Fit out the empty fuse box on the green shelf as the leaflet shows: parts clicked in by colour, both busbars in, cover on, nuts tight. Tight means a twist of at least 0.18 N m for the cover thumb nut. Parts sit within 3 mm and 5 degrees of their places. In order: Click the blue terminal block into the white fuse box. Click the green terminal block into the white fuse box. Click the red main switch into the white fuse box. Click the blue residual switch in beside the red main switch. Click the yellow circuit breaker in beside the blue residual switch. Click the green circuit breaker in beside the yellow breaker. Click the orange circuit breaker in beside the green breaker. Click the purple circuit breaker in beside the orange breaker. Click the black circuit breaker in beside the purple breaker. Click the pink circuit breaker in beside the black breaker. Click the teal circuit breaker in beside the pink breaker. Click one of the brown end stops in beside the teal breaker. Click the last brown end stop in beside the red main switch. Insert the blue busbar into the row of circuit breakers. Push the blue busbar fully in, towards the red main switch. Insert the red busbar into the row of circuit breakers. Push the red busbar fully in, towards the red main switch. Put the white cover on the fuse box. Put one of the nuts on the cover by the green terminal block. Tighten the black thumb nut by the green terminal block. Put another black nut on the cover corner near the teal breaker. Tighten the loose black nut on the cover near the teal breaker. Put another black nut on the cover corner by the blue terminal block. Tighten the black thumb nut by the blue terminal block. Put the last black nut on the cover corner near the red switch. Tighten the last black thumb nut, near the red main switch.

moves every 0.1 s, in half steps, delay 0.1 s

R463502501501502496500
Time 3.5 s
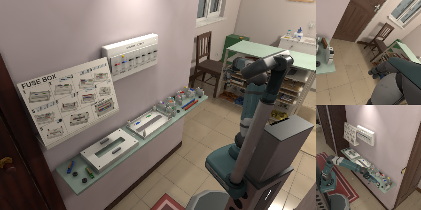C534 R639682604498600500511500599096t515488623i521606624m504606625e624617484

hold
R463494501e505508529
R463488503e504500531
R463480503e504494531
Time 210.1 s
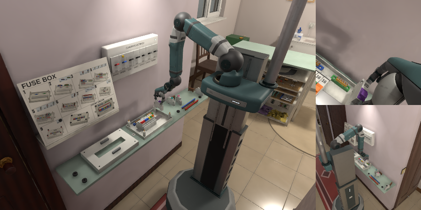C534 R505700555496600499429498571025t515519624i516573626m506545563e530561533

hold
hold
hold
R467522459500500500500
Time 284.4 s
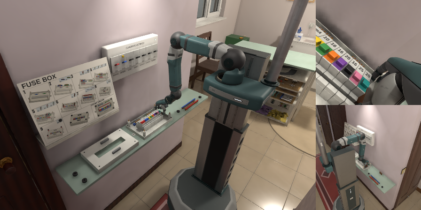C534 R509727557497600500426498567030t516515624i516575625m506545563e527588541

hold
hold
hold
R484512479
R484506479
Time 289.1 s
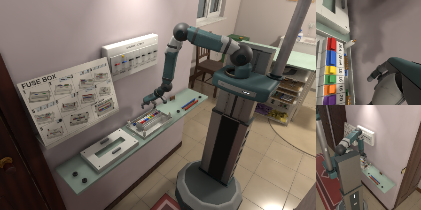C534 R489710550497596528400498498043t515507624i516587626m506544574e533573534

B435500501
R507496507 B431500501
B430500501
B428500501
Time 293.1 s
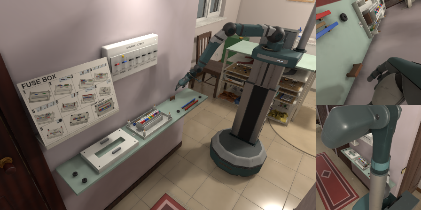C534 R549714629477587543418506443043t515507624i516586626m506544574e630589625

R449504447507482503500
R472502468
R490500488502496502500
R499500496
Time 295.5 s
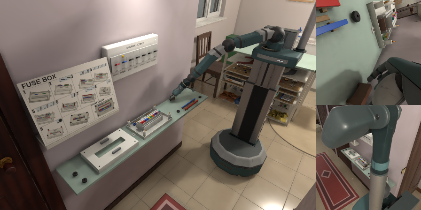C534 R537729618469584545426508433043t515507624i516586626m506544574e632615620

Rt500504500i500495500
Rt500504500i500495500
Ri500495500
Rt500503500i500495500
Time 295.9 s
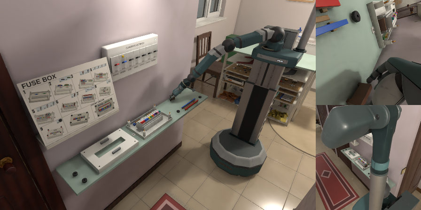C534 R537729618469584545426508433036t515512624i516581626m506544574e632615620

Rt500503500i500495500
hold
Rt501512498i501488498m500500498
Rt502521497i502480496m500500497
R500498500t502523496i502478495m500500497
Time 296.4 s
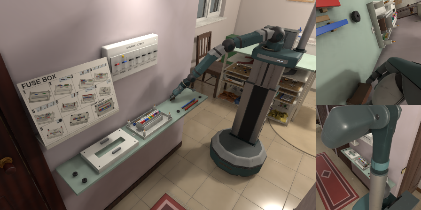C534 R537729618469584545426508433032t515514624i515577626m506544573e632615620

R500496500502498500500t501525495i502476494m500500497
R500490500m500500497
R500484500m500500497
R500476500m500500497
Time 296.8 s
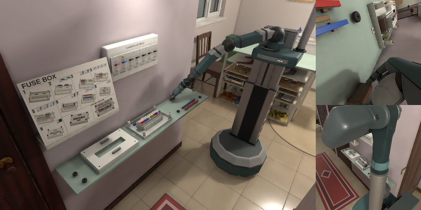C534 R537728618469584545426509433030t515515624i515576625m506544569e632614620

R502472500
R500474500m500500497
R500486502500500498500
hold
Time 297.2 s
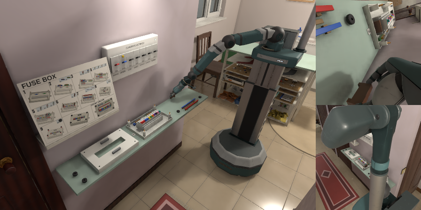C534 R537722618469584545427509433030t515515624i514576625m506544566e631608620

R500500500m500501498
hold
hold
R527496517500504500500
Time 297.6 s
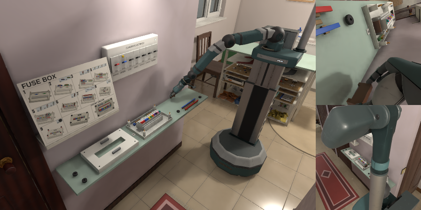C534 R537722618469584545427509433030t515515624i514576625m506545563e631607620

R555490533500506500500
R575484545500506500500
R584484549500508500500
R586484551500510500500
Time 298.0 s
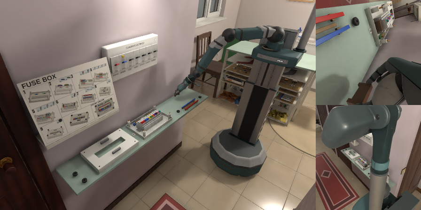C534 R549720625471584546424509435030t515515624i514576625m506545563e629597622

R585484555500510498500
R587484556500510498500
R587484556500510498500
R587484556500512498500
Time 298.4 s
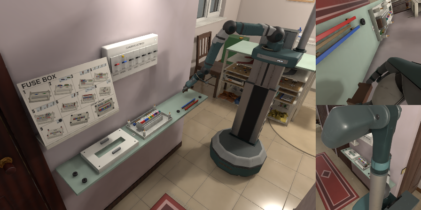C534 R568716635474584548420509441030t515515624i514576625m506545563e630585628

R587484556500512500500
R587484556500514500500
R585484555500514498500
R587484557500514498500
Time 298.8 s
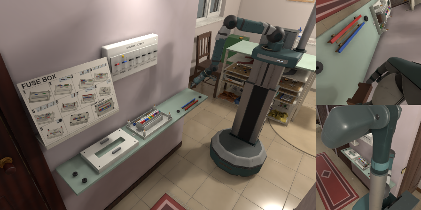C534 R587713645478584550415508448030t515515624i514576625m506545563e632577635

R587484556500516500500
R587484556500516500500
R587484556500518498500
R585484555500518498500
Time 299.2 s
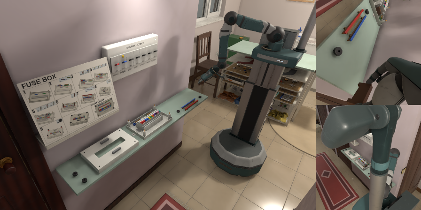C534 R605709656484584552409509458030t515515624i514576625m506545563e634572643

R585484555500520500500
R582486552500520500500
R572488549500518500500
R545492531502512498500
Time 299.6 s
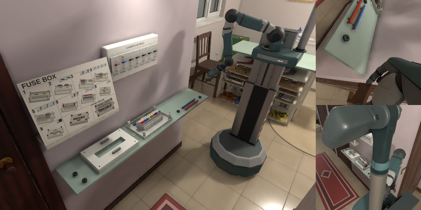C534 R623706666492585553404509472030t515515624i514576625m506545563e638570654

R518498514
R503500505t500524495
hold
hold
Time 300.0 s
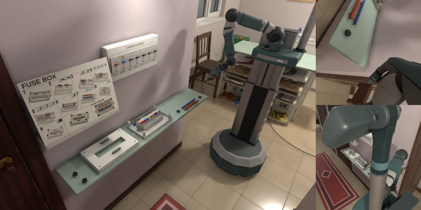C534 R627705669494584554404509475030t514515624i514576625m506545563e640570658

hold
hold
R500500502
hold
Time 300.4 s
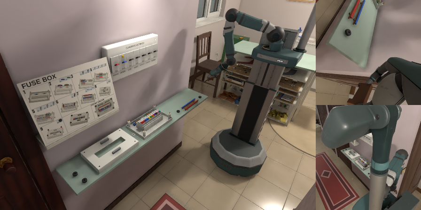C534 R627705669494584554404509475030t513515624i514576625m506545563e640570658

hold
hold
hold
B501500500
B505500500
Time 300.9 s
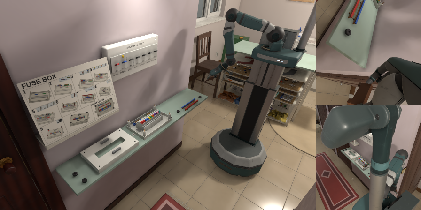C534 R627705669494584554404509475030t513515624i514576625m506545563e640570659

B509500500
B513500500
B517500500
B521500500
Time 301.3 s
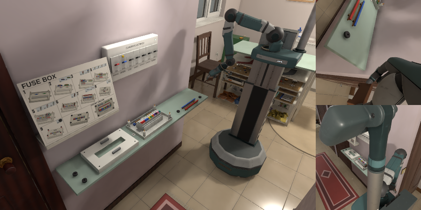C534 R624705666494584554404509475030t513515624i514576625m506545563e638570656

B524500500
B528500500
Rt503524495 B532500500
B535500500
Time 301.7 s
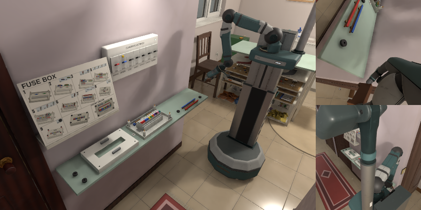C534 R617705658494584554404509475030t513515624i514576625m506545563e631570649

B538500500
B542500500
B545500500
B548500500
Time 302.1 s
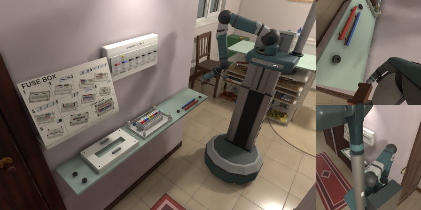C534 R606705645494584554404509475030t514515624i514576625m506545563e621570636

B551500499
B554500499
B557500500
B560500500
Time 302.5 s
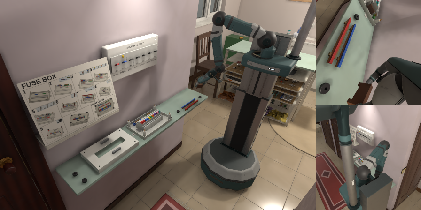C534 R592705629494584554404509475030t514515624i514576625m506545563e607570620

B562500500
B564500499
B566500499
B569500500
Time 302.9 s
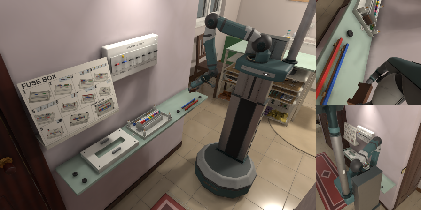C534 R575705609494584554404509475030t514515624i514576625m506545563e590570601

B571500500
B572500500
B573500499
B574500499
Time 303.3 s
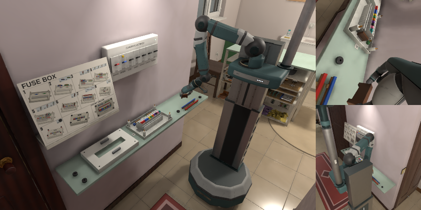C534 R555705586494584554404509475030t514515624i514576625m506545563e570570578

B575500499
B577500500
B578500500
B578500500
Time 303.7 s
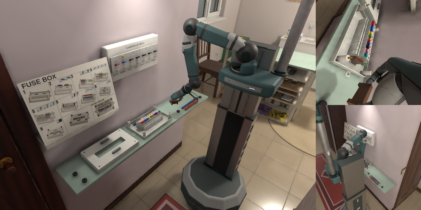C534 R534705562495584554403509476030t514515624i514576625m506545563e550570554

B578500500
B578500500
B580500500
R478510467502500498500 B579500499
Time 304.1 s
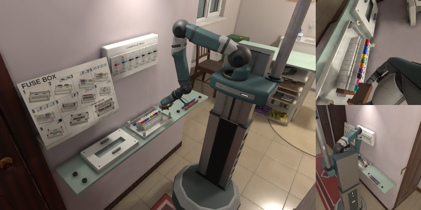C534 R515704542493585552403508475030t514515624i514576625m506545563e528570530

B579500499
B578500499
B576500499
B574500500
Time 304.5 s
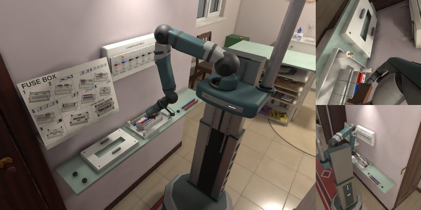C534 R492705516494584553403509475030t514515624i514576625m506545563e506571504

B576500500
B573500500
B571500500
R490500478 B569500499
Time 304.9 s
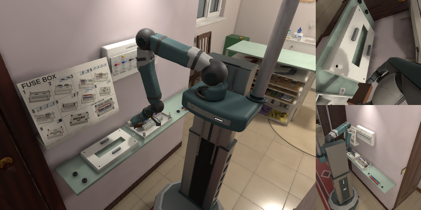C534 R471705491494584553404509475030t514515624i514576625m506545563e485571481

B567500499
B564500500
B566500500
B563500500
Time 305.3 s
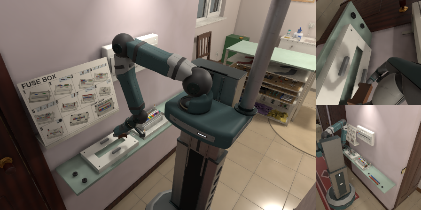C534 R449705466495584554404510476030t514515624i514576625m506545563e466571459

R512500511 B558500499
B554500500
B552500500
B550500500
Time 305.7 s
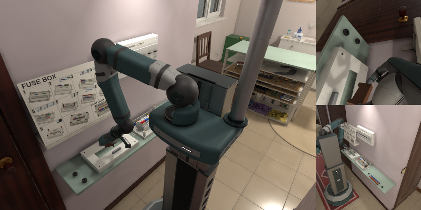C534 R434705449495584554403509476030t514515624i514576625m506545563e449571440

B548500499
B544500499
B540500500
B537500500
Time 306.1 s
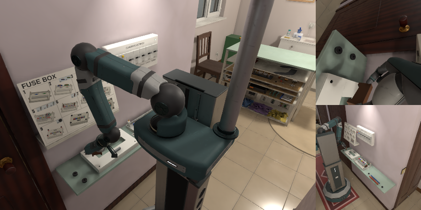C534 R421705434495584554403509476030t514515624i514576625m506545563e436571425

B534500500
B531500500
B527500500
B523500500
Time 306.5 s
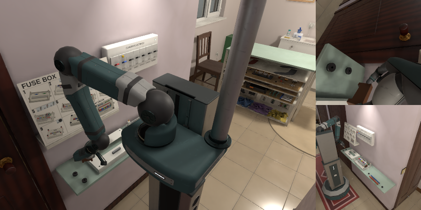C534 R412705424495584554403509476030t514515624i514576625m506545563e426571414

B519500500
B515500500
B512500500
B508500500
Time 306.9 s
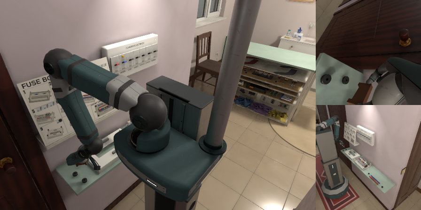C534 R407705418495584554403509476030t514515624i514576625m506545563e420571408

hold
B501500495
B500500484
B500500467
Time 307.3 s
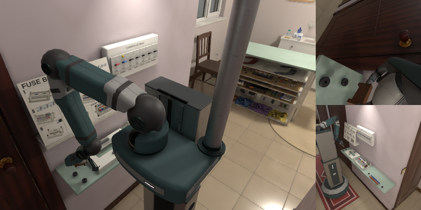C534 R407705418495584554403509477030t514515624i514576625m506545563e419571407

B500500452
R500502502 B500500440
R502502502 B500500432
B500500428
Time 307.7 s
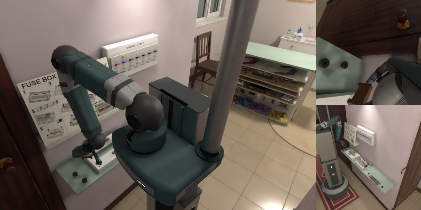C534 R413705432503584554401509492030t514515624i514576625m506545563e423571417

B500500430
R500502500500500500500 B500500436
B500500445
B500500457
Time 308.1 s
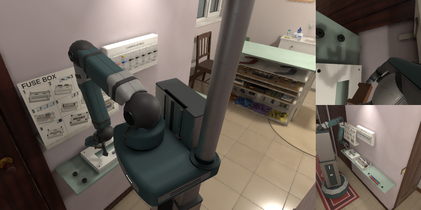C534 R424705449514584552401509512030t514515624i514576625m506545563e431571433

B500500473
B500500489
R498502498
hold
